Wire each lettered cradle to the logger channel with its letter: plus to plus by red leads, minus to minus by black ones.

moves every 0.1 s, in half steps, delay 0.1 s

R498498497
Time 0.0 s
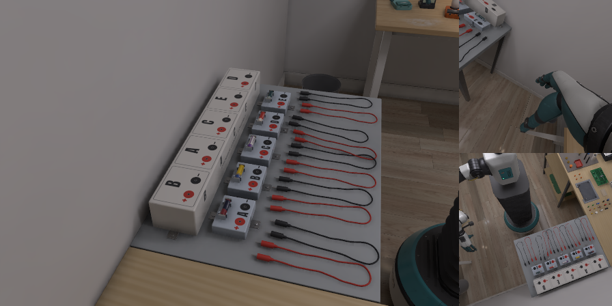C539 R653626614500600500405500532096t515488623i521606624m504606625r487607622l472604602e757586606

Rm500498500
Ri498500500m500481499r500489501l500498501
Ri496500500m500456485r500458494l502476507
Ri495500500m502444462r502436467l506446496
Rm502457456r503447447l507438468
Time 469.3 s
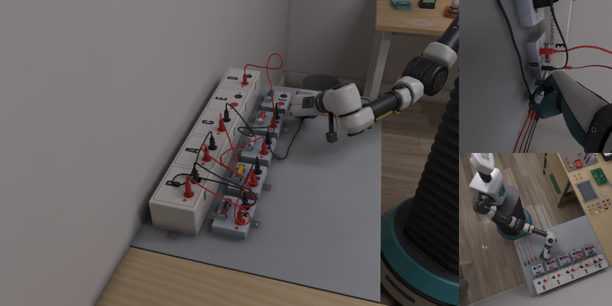C539 R553677523515574566403499523001t515536623i516559625m507545563r490543556l478542551e639649523

R482410530475500513500t500504499
R474400539467502516500t500505499i500494499r500500501
R470402544461502518500l501500501
R464412553454504521500t501507498i501493498
R460428561448504523500t501506498i501494498
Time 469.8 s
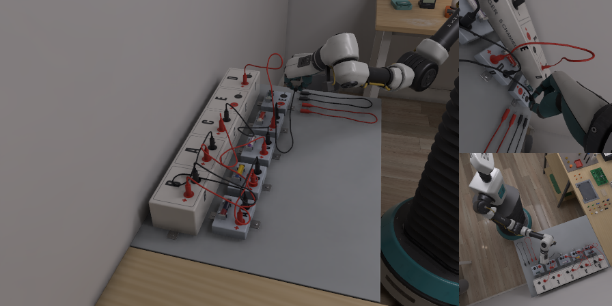C539 R544655533502593536404492526001t515535624i516558625m507545563r490543557l479542552e633649533

R458450562446506524500t501507498i501493498
R457468563444506525500
R457484563443508524500m500499501
R458494562443508524500
R459500559444508521500t501509498i502492497
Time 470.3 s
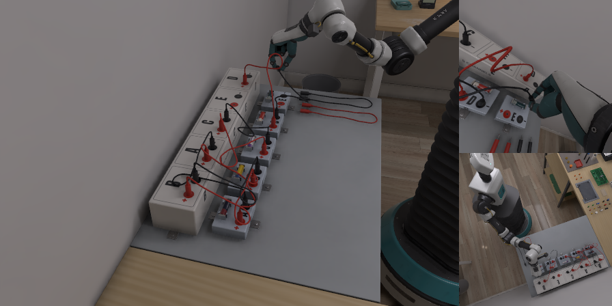C539 R532650546484598493408487536001t515535624i516558625m507544563r490543557l479542552e627649563

R460504561444508521500t501511497i502490496m499500500r500500499l500500499
R459506559442510519500t501512496i502488495
R459512559442510519500t501514495i501487495m500501499
R457516550446510517500t502515495i502486495
R459518539453510514500t502516494i503485494
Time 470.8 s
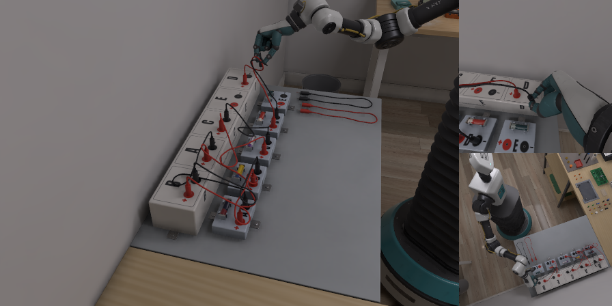C539 R519653560465577446413495550000t515536624i516558625m507545563r490543556l478542551e632643595

R465516513470508509500
R474512491485504506500
R483506480
R491502487t503510497i501489497
R498498494t502506498i500494498
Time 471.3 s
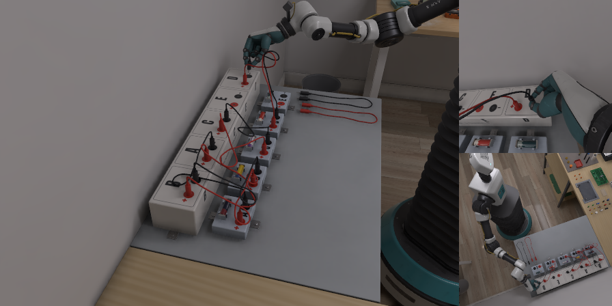C539 R513655559461570440415498552000t515537624i517558625m507545563r490543556l478542551e631643592

hold
Rm500500501
Rl500500501
hold
R502496499
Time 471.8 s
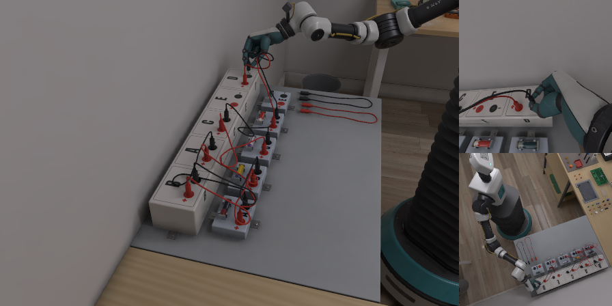C539 R513655559461570440415498552001t515536624i516559625m507545563r490543556l478542551e631644591

hold
R503500500496500501500
R505508504487498502500
R505512506485498503500
R504510505490500503500
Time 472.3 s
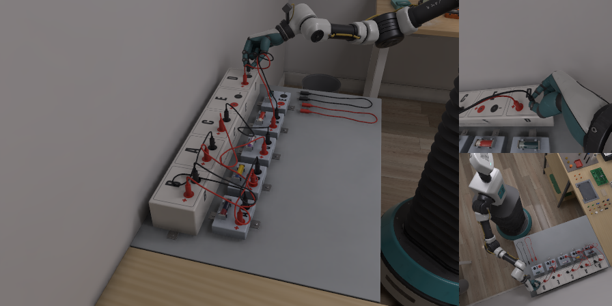C539 R513657559461564434414500551001t515536624i516559625m507545563r490543556l478542551e632644593

R502506499
R503504498500500500500
R503500498
hold
hold
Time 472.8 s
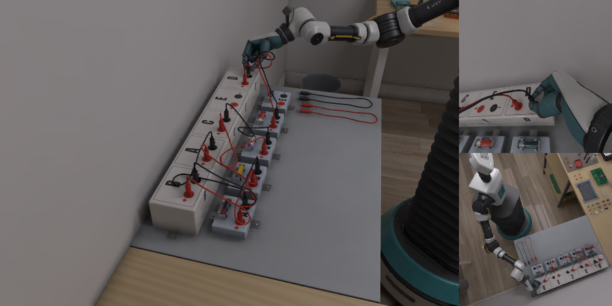C539 R513659559461564434414500552001t515536624i516558625m507545563r490543556l478542551e632644593

hold
hold
R503498498
hold
R504498499
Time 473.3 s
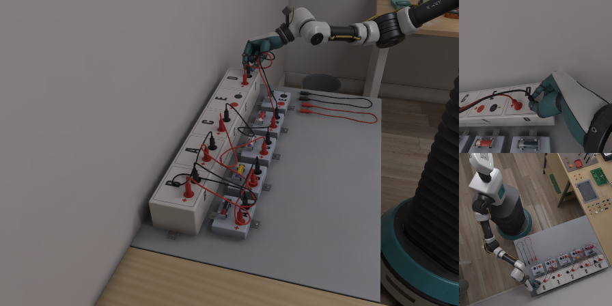C539 R513659559461564434414500552001t515536624i516558625m507545563r490543556l478542551e632644593

hold
hold
hold
R500500500498484501500t501509497i501491497
R500504503497468500500i501490497
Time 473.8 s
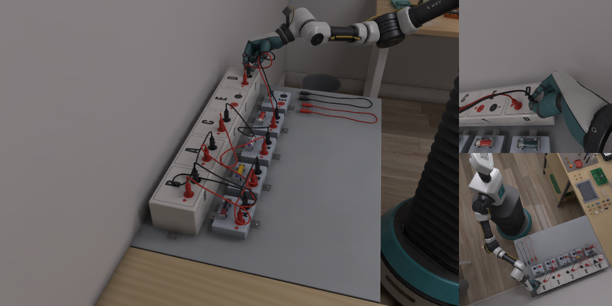C539 R513659559463564432412501548001t515536624i516558625m507545563r490543556l478542551e632643594

R496504505497462500500t502511497i502489497m500500499l501500500
R498500504500462500500t502513496i502487495
R497498502500462500500t502515495i503485494
R497498500500466500500t501518494i503483493
R503498498501492502500t501520492i503481492
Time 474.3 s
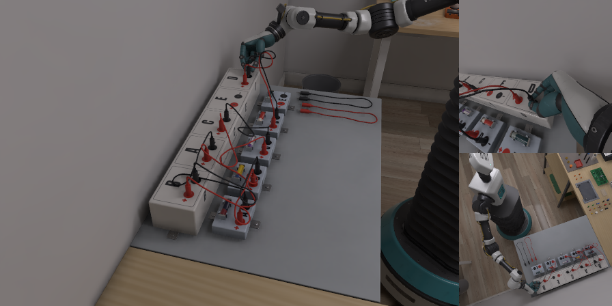C539 R512660560488563423401501516000t516537624i517557625m507545563r490543556l478542551e624634593

R508498497501520502500t501518493i502483493l500500499
R512498496500534500500t501515494i503486494
R511498495500538500500t501517493i503483493
R510498493500540500500t502519492i504481492
R510498493500538500500t502521491i504479490
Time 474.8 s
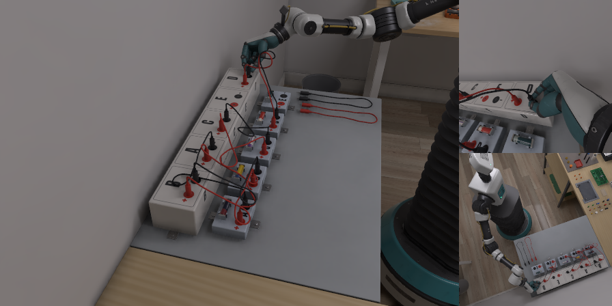C539 R513660560466563430411502545000t516537623i519558625m507545563r490543556l478542551e631642595

R508496494500524503500
R505494496500510503500i500478490
R502496496t502517494i503483493
Rt502512495i502487494l500500501
Rt502514494i501486493m500500501
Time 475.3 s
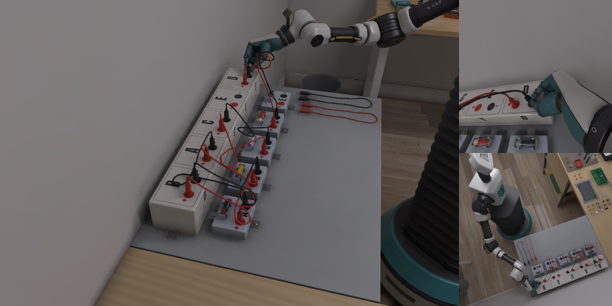C539 R514661560461563433414501551000t514543622i517552623m507545562r490543556l478542551e633644594

Rt503515494i503485493
Rt501485503i498513503m499498512r500497510l501497509
hold
Ri498512502l501498507
Rt500492501i499506500m500500502r500500502
Rt500498500m500501500r500500501
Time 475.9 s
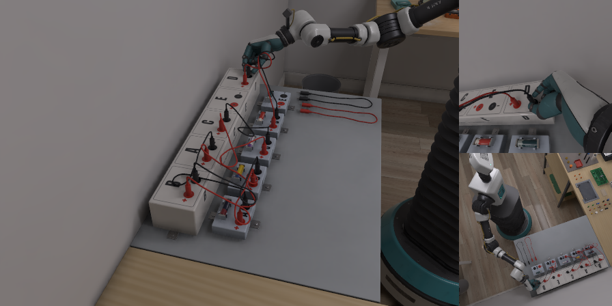C539 R513661559461563433414501551009t515529624i515564626m506543574r490540566l479539560e633645593

Ri500501500
hold
hold
R503494498
R503490498
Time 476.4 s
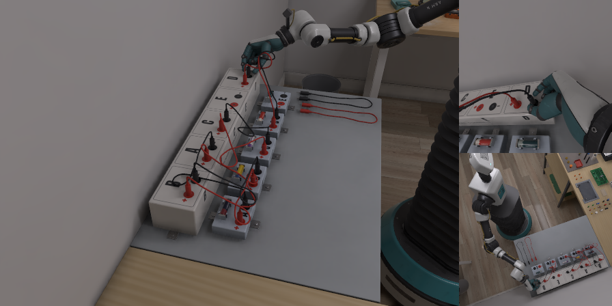C539 R513660559460563433414501551011t515528624i515565625m506544574r490540566l479539560e633645594

R502480496
R499466491
R499466488
R501480492
hold
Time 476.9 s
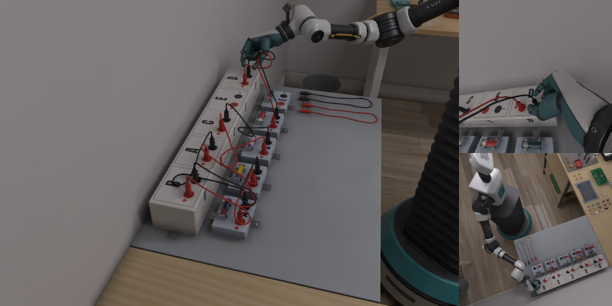C539 R513655558460563433414501551011t515528624i515565625m506544574r490540566l479539560e632644593

hold
hold
R502498503t500505500i500495500
R502500506
R502500506t500505500i500495500
Rt500504500i501495500
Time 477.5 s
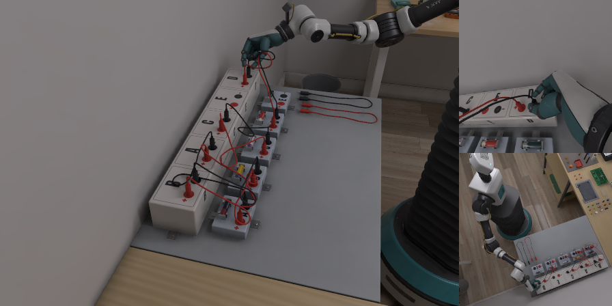C539 R513656559460563433414501551004t515533624i515561625m506544574r490540566l479539560e632643593

Rt500504500i501495500
Rt500504500i501495500
Rt500504500i500495500
Rt499500500i500495500
R503500500t500506498i501494498
